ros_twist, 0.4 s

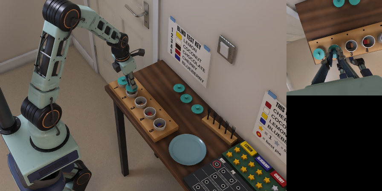R 467 116 921, 18 0 -98, -1 -100 0, 14. Base. Camera -136 -929 2164, 36 57 -74, 83 -56 -2

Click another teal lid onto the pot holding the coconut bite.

twist: {linear: {x: 0.000, y: 0.004, z: -0.044}, angular: {x: 0.00, y: 0.00, z: 0.00}}
gripper: {position: 0.011}
cmd_vel: {linear: {x: 0.000, y: 0.000}, angular: {z: 0.000}}
